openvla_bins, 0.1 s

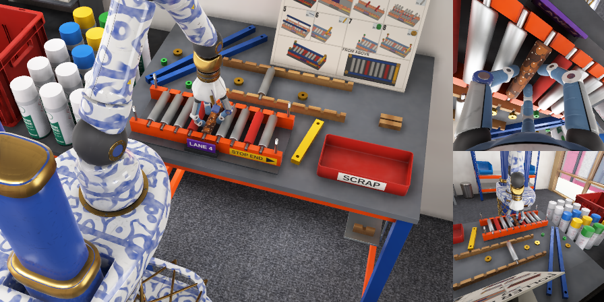R -46 -93 1449, 0 67 75, -95 -23 20, 35, tips 0 -26 146, 23 12 146, -22 12 146. Base. Camera 1077, -1 -66 -75

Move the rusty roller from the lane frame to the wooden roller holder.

128 128 128 128 128 128 16 128 136 128 122 125 128 134 125 128 128 128 128
